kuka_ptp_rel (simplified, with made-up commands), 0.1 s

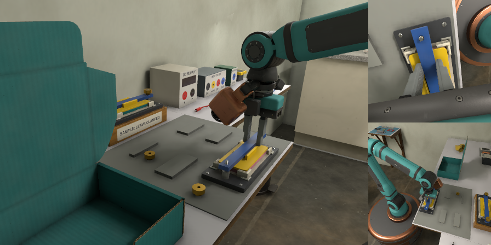R joints 30 -23 131 0 72 -100, 361 -176 853, 0 0 -100, -93 36 0, 24. Camera 386 539 1160, 20 -91 -36, -97 -23 3

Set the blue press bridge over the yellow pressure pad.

PTP_REL {A1 0.03, A2 0.03, A3 0.10, A4 0.00, A5 -0.13, A6 -0.03}
GRIP(12.5)
